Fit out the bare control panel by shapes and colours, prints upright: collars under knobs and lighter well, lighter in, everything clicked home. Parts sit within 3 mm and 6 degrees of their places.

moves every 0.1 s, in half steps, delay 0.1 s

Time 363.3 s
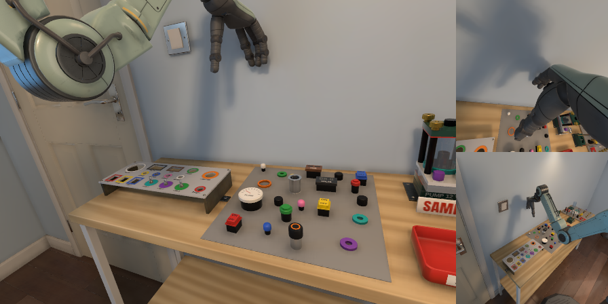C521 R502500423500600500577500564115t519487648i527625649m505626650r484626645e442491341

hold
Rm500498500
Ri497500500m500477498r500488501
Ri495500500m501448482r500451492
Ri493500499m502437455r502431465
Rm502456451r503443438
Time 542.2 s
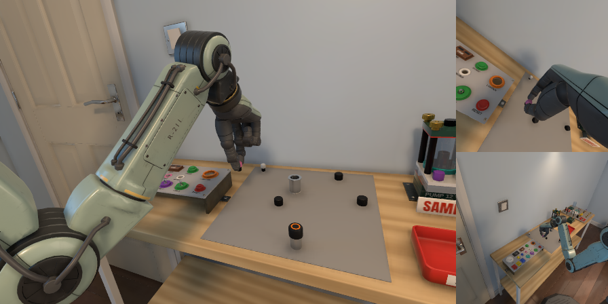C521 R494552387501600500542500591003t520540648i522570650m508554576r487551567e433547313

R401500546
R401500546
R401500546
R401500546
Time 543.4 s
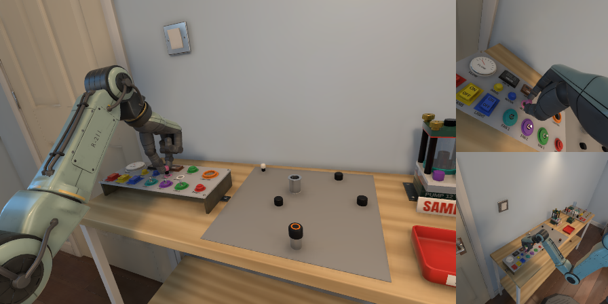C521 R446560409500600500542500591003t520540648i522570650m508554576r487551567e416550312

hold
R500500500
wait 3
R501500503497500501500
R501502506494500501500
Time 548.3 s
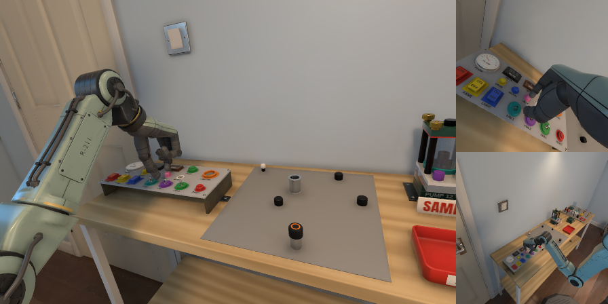C521 R445560405500600501544499590014t519534648i520582651m508553590r487548580e414551306

R582468524498526499500i501496499
R584488526500534500500i501495499
R580498523500536500500
R574500522498536499500
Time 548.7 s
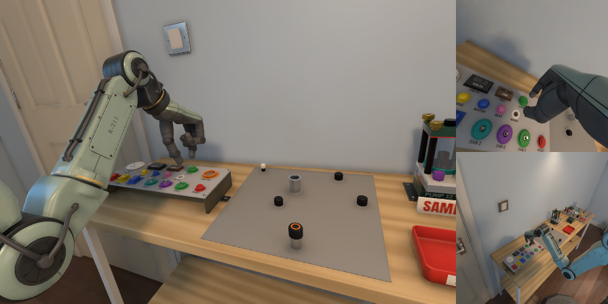C521 R463554410499600500562500578013t519534648i521580650m508553590r487548580e420548318

R568500520499538497500
R566500519501538498500
R566500519501536498500
R566500519499536497500
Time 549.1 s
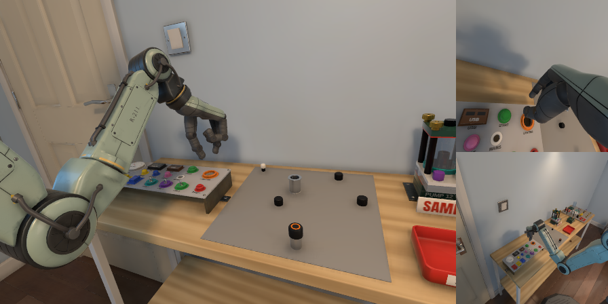C521 R478554414499600500581501558013t519534648i521579650m508553590r487548580e426545327

R568500520499538497500
R570500521501538498500
R571500522501536498500
R577504524501536498500
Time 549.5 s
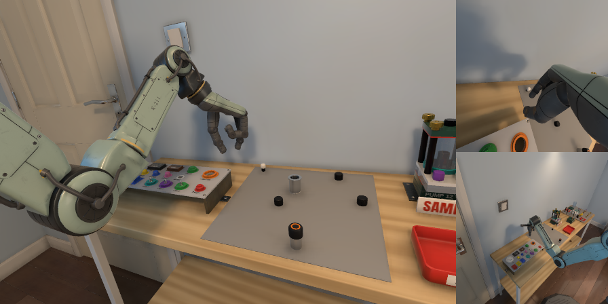C521 R494554418499600500594501533013t519534648i521579650m508553590r487548580e432540336

R582516524501534498500
R582532524501530498500
R562546519501518498500
R538554511
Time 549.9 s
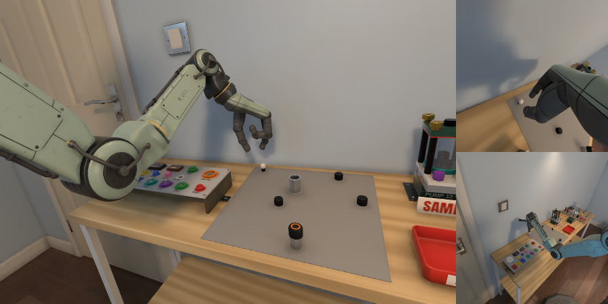C521 R511559423499600500600501510013t519534648i521579650m508553590r487548580e440532346

R516548505
R503536502501500498500
R498520499
hold
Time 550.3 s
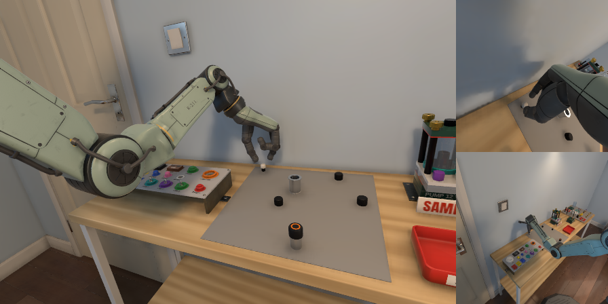C521 R515568424499600500600501508013t519534648i521579650m508553590r487548580e442531346

hold
hold
hold
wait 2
R500510500
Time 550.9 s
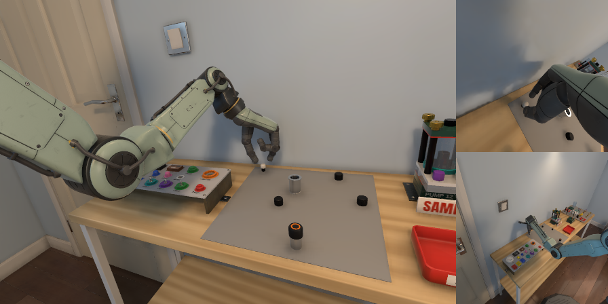C521 R514568424500600500600500509013t519534648i521579650m508553590r487548580e441531346

R500520500
R499524502
R499520502
R500512500
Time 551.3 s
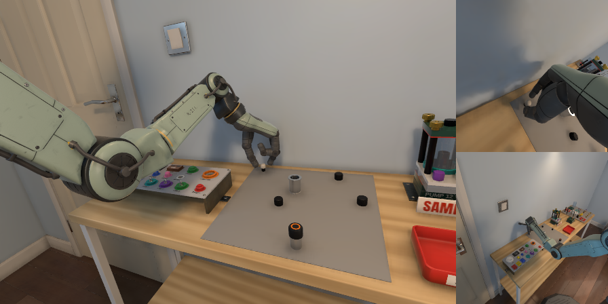C521 R514572425500600500600500509013t519534648i521579650m508553590r487548580e441532345

hold
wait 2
Rt500502500i500496500
Rt500503500i500495500
Rt500503500i500495500
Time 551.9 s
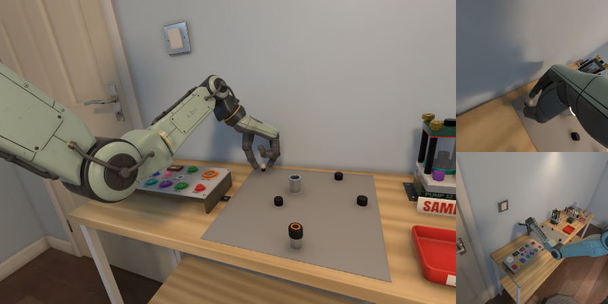C521 R514573424500600500600500509012t519534648i521578650m508553590r487548580e441532345

Rt500503500i501494500
Rt500503500i501494500
Rt500503500i501494500
Rt500499500i500498499
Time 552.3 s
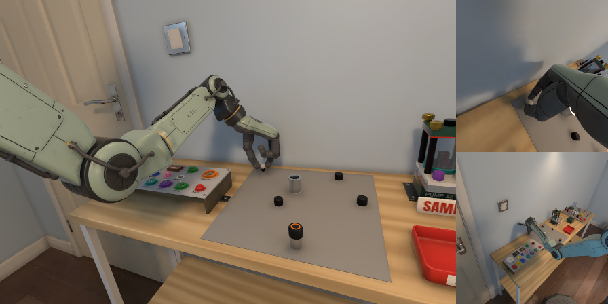C521 R514573424500600500600500509005t520538648i521571651m508553590r487548580e441532345

Rt500503499i500495498m500500499r500500499
Rt501508498i501492497m500499496r500500497
Rt501511497i501491497r500500496
Rm500500496r500500496
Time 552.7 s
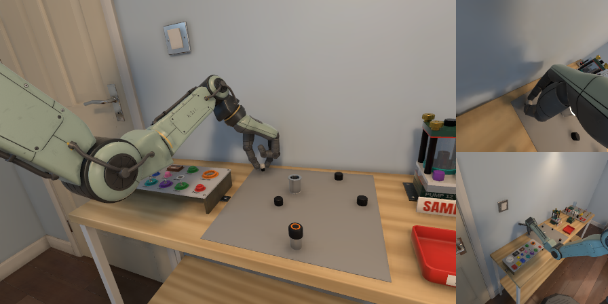C521 R514573424500600500600500509004t520538648i522569650m508553588r487548578e441532345

Rm500500496r500500497
Rm500500496r500500497
Rm500500496r500500497
Rm500500496r500501497
